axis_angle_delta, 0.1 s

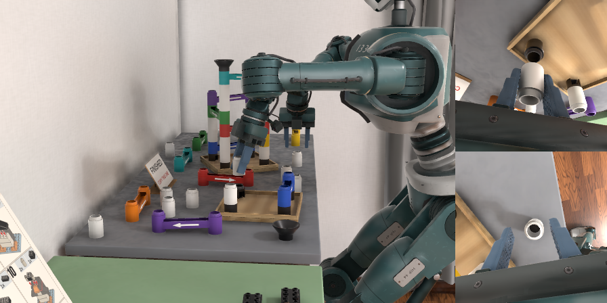R 280 -351 74, 0 -34 -94, -100 1 0, 52. L 428 55 93, 30 17 -94, -49 87 0, 31. Base. Camera 269 1616 486, 12 -97 -22, -99 -12 -1

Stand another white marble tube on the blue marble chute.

right position: 0.0 0.0 -0.4; rotation: -0.70 -0.72 0.03 0.1
left position: 0.0 0.0 -0.4; gripper: 0.1
base: 0.0 0.0 0.0
